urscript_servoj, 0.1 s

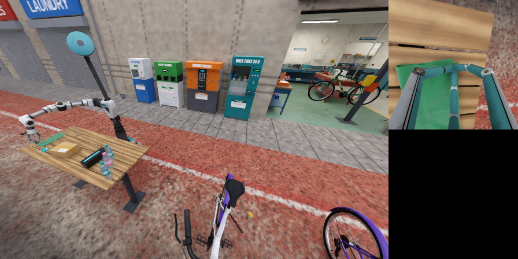R joints 108 29 -124 32 -72 74 -65, 805 -399 34, 15 -20 -97, -42 -90 12, 0, tips 0 -2 200, 4 4 201, -4 5 200. Torso joints 257. Base. Camera 1321 1812 1046, -79 -28 -54, -34 94 1
servoj([1.8777, 0.5039, -2.1699, 0.5582, -1.2605, 1.2979, -1.1342])
rq_move(255)
set_thumb([0.000, -0.002, 0.200])
set_index([0.004, 0.004, 0.201])
set_middle([-0.004, 0.005, 0.200])
set_torso([0.257])
set_base([0.000, 0.000, 0.0000])

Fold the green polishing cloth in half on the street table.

servoj([1.8787, 0.5029, -2.1693, 0.5553, -1.2599, 1.3004, -1.1360])
set_thumb([0.000, -0.003, 0.199])
set_index([0.002, 0.001, 0.199])
set_middle([-0.002, 0.002, 0.199])
